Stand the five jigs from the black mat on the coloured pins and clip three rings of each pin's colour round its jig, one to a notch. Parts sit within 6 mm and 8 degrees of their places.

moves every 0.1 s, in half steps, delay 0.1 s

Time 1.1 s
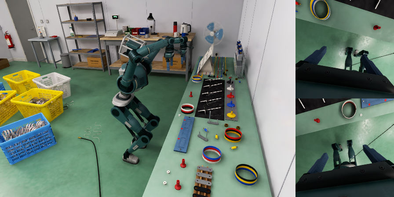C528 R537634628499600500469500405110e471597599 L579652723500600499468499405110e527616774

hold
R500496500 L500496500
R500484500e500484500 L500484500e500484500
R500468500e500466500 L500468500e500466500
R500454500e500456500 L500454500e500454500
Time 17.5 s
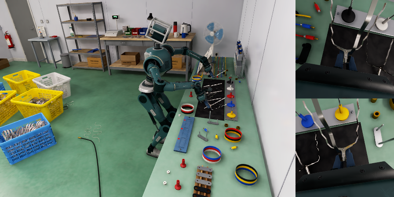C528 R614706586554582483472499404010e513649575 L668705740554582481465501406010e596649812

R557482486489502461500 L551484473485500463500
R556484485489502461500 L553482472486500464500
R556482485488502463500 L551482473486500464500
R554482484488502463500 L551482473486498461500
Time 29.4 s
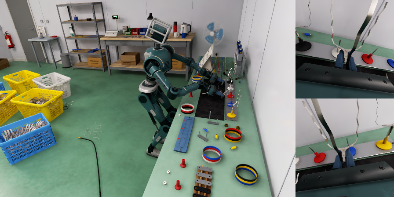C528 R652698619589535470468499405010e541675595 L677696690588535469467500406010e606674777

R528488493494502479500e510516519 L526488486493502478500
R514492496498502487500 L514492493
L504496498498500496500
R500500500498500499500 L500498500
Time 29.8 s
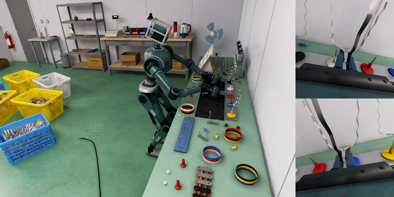C528 R659695616593515467466501406010e543678599 L684693685593515467466501406010e605677773

hold
hold
hold
R504490495 L507492504
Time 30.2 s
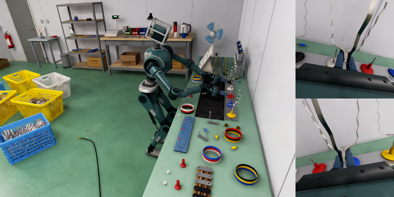C528 R660695616593514467467500406010e543678599 L684692685593514467466501406010e605677773

R509480492 L515484508500498500500
R516468485 L526474512
R520462480 L532468515499498502500
R523466477 L536470516499498502500
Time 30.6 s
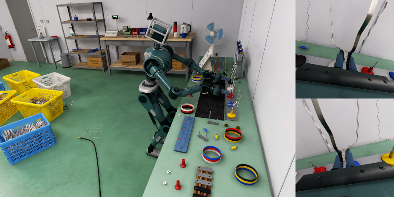C528 R662690614593515467467500406010e544676599 L688688687594514468467500405010e606675773

R523476477 L536476510500498500500
R524488481 L534488503500498500500
R522496484 L530496499e509488487
R514504491 L517504499
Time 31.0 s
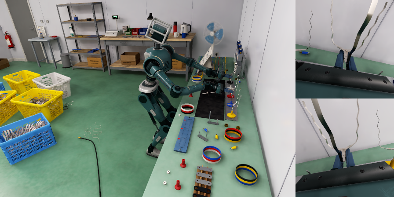C528 R667686610593514467466500406010e546673599 L695684689594515469469500405010e608672773

R505506497 L507508501
R501510498 L500510500
R500512500e500500500 L500512500
R500512500e500498500 L500512500
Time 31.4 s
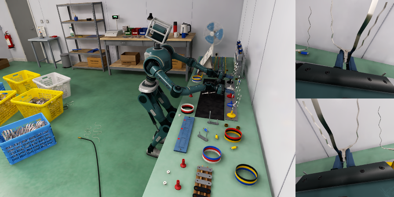C528 R668687609593514467466500406010e547673600 L697686689594515469469500405010e609672771

R500508500 L500508500
L498504499
L498502499
hold
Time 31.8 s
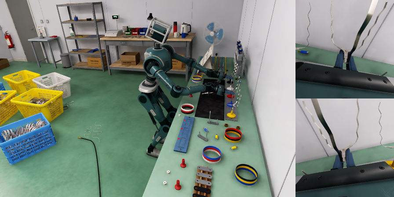C528 R668689609593514467466500406010e548673600 L696687689594515469469500405010e608672771

hold
R500506500 L500506500
R500512500 L500512500
R500522500 L500522500
R500528500 L500528500
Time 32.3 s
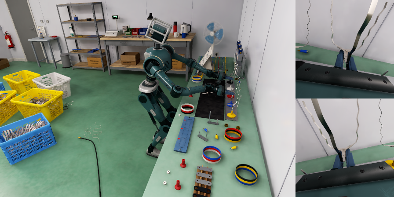C528 R668690609593514467467500406010e548674600 L696689689594515469469500405010e608673771

R500534500 L500532500
R500532500 L500532500
R500526500 L500524500
R500516500500500500514 L500518500500500500514
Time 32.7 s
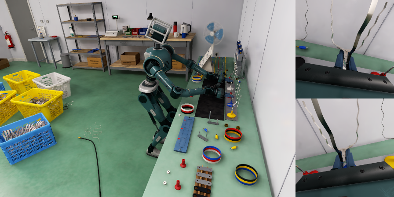C528 R668697609593515467466500406010e547677602 L697696689594515469469500405010e606676769

R499508502
hold
hold
hold
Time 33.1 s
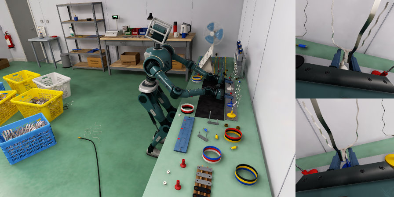C528 R668699609593514467467500406024e547678603 L697697689594514469469500405024e606677769

hold
hold
hold
hold
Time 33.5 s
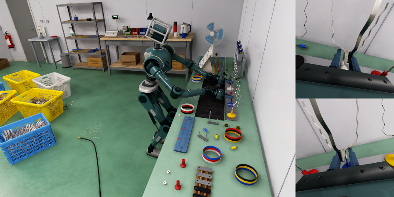C528 R668699609593515467467500406024e547678603 L697697689594514469469500405024e606677769

hold
hold
hold
hold
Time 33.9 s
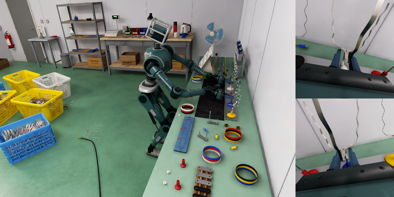C528 R668699609593515467467500406024e547678603 L697697689594514469469500405024e606677769

hold
hold
R482496505500500500511 L478496507500500500511
R463492512 L454492516e495498539
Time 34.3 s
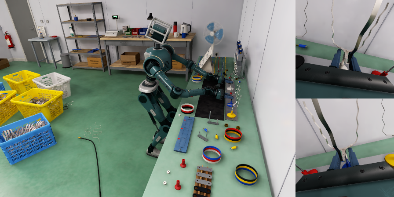C528 R668699609593515467467500406025e547678603 L696697689594514469469500405024e606677769

R435486520e457500465 L428486525502500501500
R418482524e446498458 L411482528500500503500
R409474519500500503500e442490454 L401486522503500508500
R414466507502500507500 L400490511505500515500
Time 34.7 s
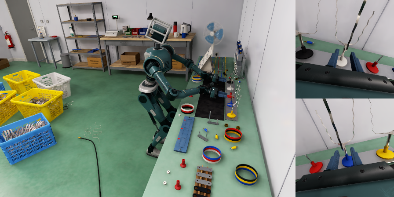C528 R653696614593515467467500406035e539678597 L680694694594516469469499405035e604677779

R421454490505500512500 L401498498507500522500
R427446474507500517500 L401504488509500529500
R431434463505500518500 L401506480512500535500e509498484
R435432459506500521500 L399506475514500536500e512498471
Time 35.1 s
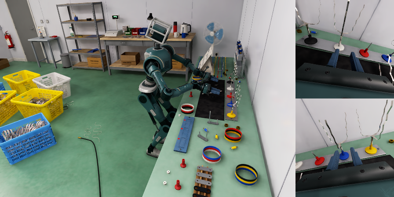C528 R637686611591525468467500406035e527672587 L660694693589534470469499405035e602677784

R436430457507500522500 L399506475514502536500e512502462
R436432457507498522500 L401506477512502537500e510506455
R435430456507498522500 L408506475514500539500e511508445
R435430456508500521500 L419506471514500539500e510506437
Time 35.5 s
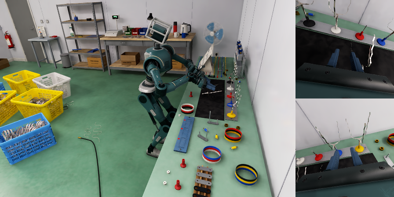C528 R624672603587540470468500405035e516658578 L639696689577558474468500405035e604677778

R435430456508500521500 L438506467512500537500
R438436459507500522500 L458506466512500537500
R448446468505500518500 L475504462512500537500
R463464478505500512500 L487504460512502537500
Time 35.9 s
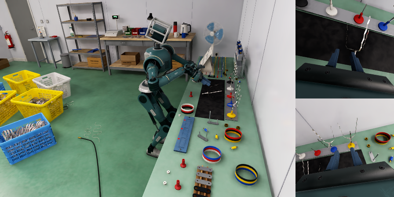C528 R610657594580554472468500405035e503645574 L628697682558579480468500405035e606678765

R482484490 L493504459512502537500
R494494495 L493504459514500536500
L492502461514500536500e513464442
L490502462512502535500e520450453
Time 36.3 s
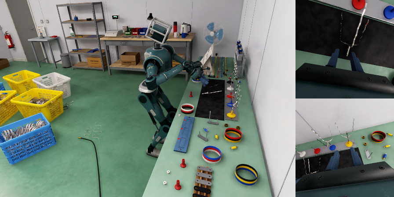C528 R607654592578557473468500405035e499641574 L626698673535593488468500405035e607676751

L494500471509500529500e516456464
L496502478506500521500e508472473
L498500487e506480487
L498500496500500503500e506484500
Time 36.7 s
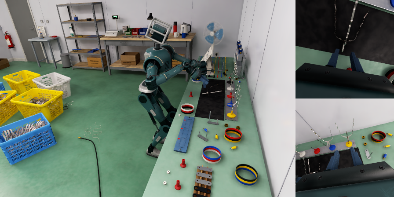C528 R607654592578557473467500405035e499642574 L624698668517598494467500405035e610668742

Le506486505
L502500501500500500500
hold
hold
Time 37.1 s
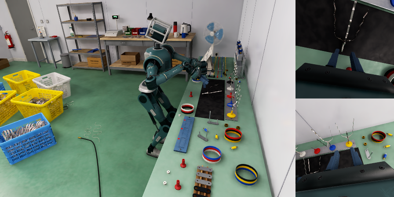C528 R607654592578557473467500405035e499641574 L625698668516598494468500405035e611665743

L504514501
L510532501
L517554502501502498500
L521564500
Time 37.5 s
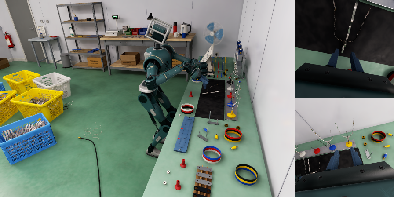C528 R607654592578557473467500405035e499641574 L626702668516598494467500406035e610666743

L520566499501502498500e495516506
L515558498
L510542498
L504526498
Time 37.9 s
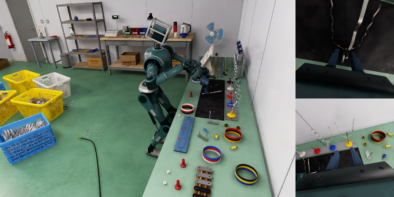C528 R607654592578557473467500405035e499642574 L630715668517598495466501406035e609670744

L503512500
hold
L500500500
L500500500500500500465
hold
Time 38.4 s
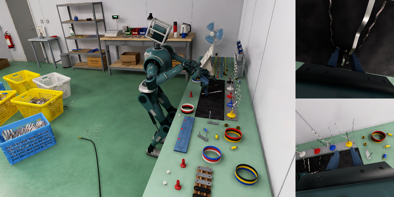C528 R607654592578557473467500405035e499642574 L630717667517598495466501406035e608671744

hold
hold
hold
hold
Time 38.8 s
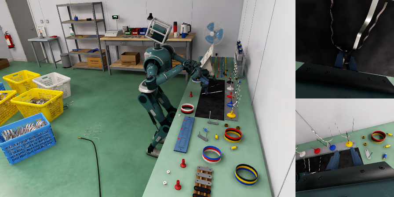C528 R607654592578557473467500405035e499642574 L630717667517598495466501406011e608671744

hold
hold
L500486500498500493500
L501470498495500485500
R500500500 L507458495491500476500
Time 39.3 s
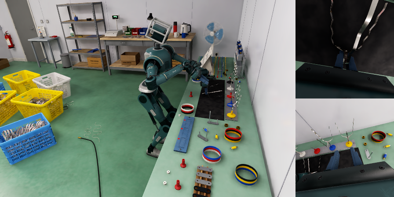C528 R607654592578557473467500405035e499642574 L630717667519598495466501406010e608671744

L517454493490500472500
L529460488488502468500
L540470482488500465500
L550478477488500463500
